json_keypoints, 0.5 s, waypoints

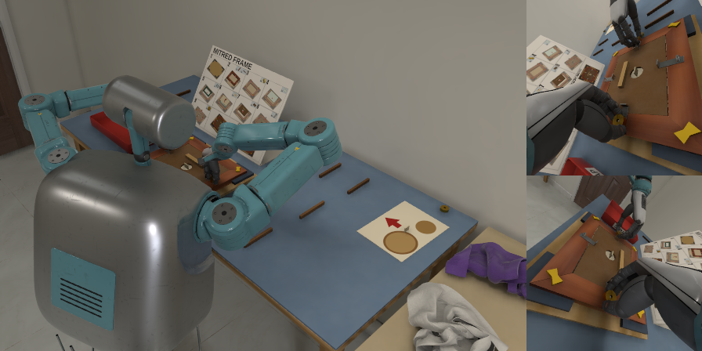R 469 10 50, 0 0 -100, 61 79 0, 18, tips 15 30 124, 24 62 125, 7 64 125. L 564 253 50, 0 0 -100, -38 93 0, 18, tips 14 -30 124, 24 -64 125, 6 -63 124. Base. Camera -614 -684 973, 73 35 -58, 44 -90 0
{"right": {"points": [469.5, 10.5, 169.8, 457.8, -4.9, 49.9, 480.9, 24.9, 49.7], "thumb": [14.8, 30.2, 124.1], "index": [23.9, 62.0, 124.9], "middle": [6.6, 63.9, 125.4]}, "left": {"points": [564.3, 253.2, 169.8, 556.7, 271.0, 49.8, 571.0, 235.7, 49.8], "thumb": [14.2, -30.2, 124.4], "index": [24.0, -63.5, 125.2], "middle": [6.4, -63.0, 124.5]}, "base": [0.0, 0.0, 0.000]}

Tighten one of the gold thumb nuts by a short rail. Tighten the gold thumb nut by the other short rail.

{"right": {"points": [469.9, 9.9, 169.9, 458.6, 11.7, 49.8, 481.8, 9.3, 49.9], "thumb": [16.9, 39.1, 121.1], "index": [23.3, 59.4, 123.5], "middle": [6.3, 58.9, 123.7]}, "left": {"points": [564.8, 252.9, 169.4, 571.3, 263.1, 49.4, 557.2, 243.7, 49.4], "thumb": [15.2, -39.5, 122.1], "index": [23.0, -58.7, 123.8], "middle": [6.3, -61.0, 123.2]}, "base": [0.0, 0.3, 0.000]}
